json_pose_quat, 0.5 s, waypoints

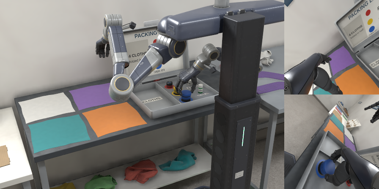R 224 44 77, 16 -1 -99, 18 98 1, 45, tips 15 17 124, 24 77 125, 6 77 125, -10 43 56, -22 41 51. L 329 401 293, 0 0 -100, -100 0 0, 96, tips 15 12 123, 21 -106 124, 4 -106 125, -13 -107 122, -28 -104 102. Base. Camera -1224 949 924, 81 -37 -45, -43 -90 -3
{"right": {"position": [0.224, 0.044, 0.077], "rotation": [0.079, 0.090, 0.993, 0.000], "gripper": 0.045, "thumb": [0.015, 0.017, 0.124], "index": [0.024, 0.077, 0.125], "middle": [0.006, 0.077, 0.125], "ring": [-0.010, 0.043, 0.056], "little": [-0.022, 0.041, 0.051]}, "left": {"position": [0.329, 0.401, 0.293], "rotation": [0.000, -0.707, 0.707, -0.001], "gripper": 0.096, "thumb": [0.015, 0.012, 0.123], "index": [0.021, -0.106, 0.124], "middle": [0.004, -0.106, 0.125], "ring": [-0.013, -0.107, 0.122], "little": [-0.028, -0.104, 0.102]}, "base": [0.000, 0.000, 0.000]}

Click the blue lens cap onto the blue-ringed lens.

{"right": {"position": [0.223, 0.044, 0.071], "rotation": [0.079, 0.090, 0.993, -0.001], "gripper": 0.030, "thumb": [0.018, 0.050, 0.115], "index": [0.022, 0.058, 0.121], "middle": [0.006, 0.060, 0.120], "little": [-0.021, 0.041, 0.051]}, "left": {"rotation": [0.000, -0.707, 0.707, 0.000]}}
